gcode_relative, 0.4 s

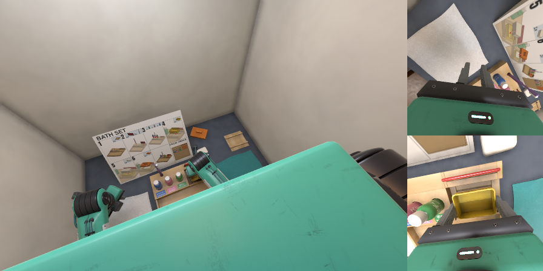R 415 -107 58, 17 1 -98, 3 -100 0, 91. L 375 255 158, 21 0 -98, 70 -69 15, 26. Base. Head -21 57. Camera 116 -25 888, 51 -20 -84, -36 -93 0

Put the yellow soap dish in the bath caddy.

T1 G91 G1 X-0.5 Y-0.9 Z-9.7 A0.0 B0.0 C0.0 S80.9
